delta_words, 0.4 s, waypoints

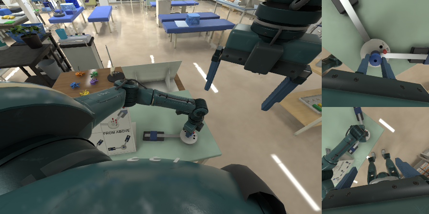R 165 181 200, 0 100 0, 85 0 -52, 110. L 158 591 334, -1 100 0, 67 1 74, 33. Base. Head 31 49. Camera 647, 0 75 66, 100 0 0

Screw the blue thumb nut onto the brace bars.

R right 0 L right 0 tipnear 1 cw 52 close 33 B500500500 E500499
